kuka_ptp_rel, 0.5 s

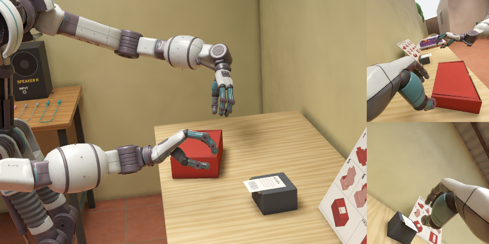R joints 14 48 -32 105 -71 -39 105, 701 -340 168, 87 -14 -47, 48 8 87, 36, tips 21 30 153, 30 86 155, 6 87 155. L joints 64 35 -61 69 111 -64 -50, 742 114 158, -21 -31 -92, -38 90 -22, 64, tips 21 -17 153, 29 -103 155, 5 -101 154. Torso joints 560. Base. Camera 748 -1777 823, -7 93 -35, 100 5 -8

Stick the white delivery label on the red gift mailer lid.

R: PTP_REL {A1 3.73, A2 -3.14, A3 -1.89, A4 -10.26, A5 -10.89, A6 2.02, A7 10.34}
R: GRIP(36.5)
L: PTP_REL {A1 3.47, A2 -1.40, A3 -2.81, A4 0.56, A5 -6.42, A6 -3.80, A7 -12.24}
L: GRIP(32.0)
L: SET_thumb({thumb_x 0.1, thumb_y -11.9, thumb_z -0.1})
L: SET_index({index_x 0.9, index_y 14.0, index_z -0.2})
L: SET_middle({middle_x 0.0, middle_y 11.6, middle_z 0.1})
